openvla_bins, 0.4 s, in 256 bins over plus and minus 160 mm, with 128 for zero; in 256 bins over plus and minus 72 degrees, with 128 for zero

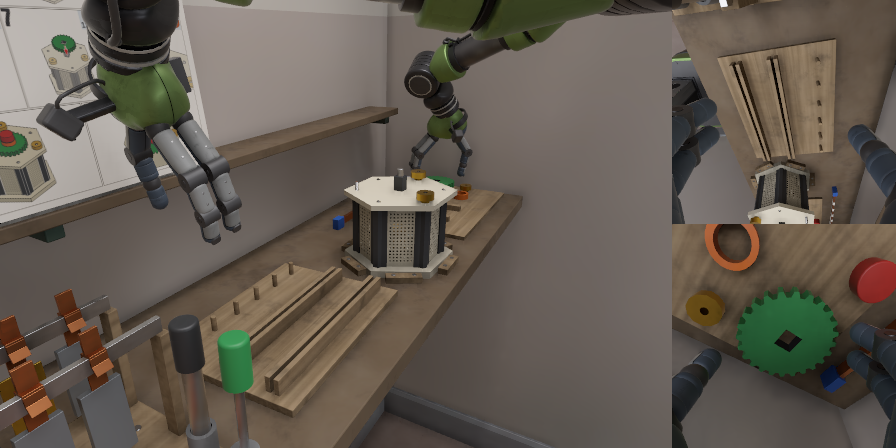R 245 -126 1117, -6 86 50, -98 5 -19, 97, tips 0 -57 145, 12 57 146, -12 56 147. L -146 -16 457, 17 85 50, -72 -23 65, 99, tips 0 59 146, 12 -58 147, -12 -57 147. Base. Camera 351, -3 -93 -36

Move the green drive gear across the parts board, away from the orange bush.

126 133 130 128 128 128 177 128 132 128 128 122 128 128 124 128 128 128 128 128 128 128 202 128 128 128 128 128 128 128 128 128 128 128 128
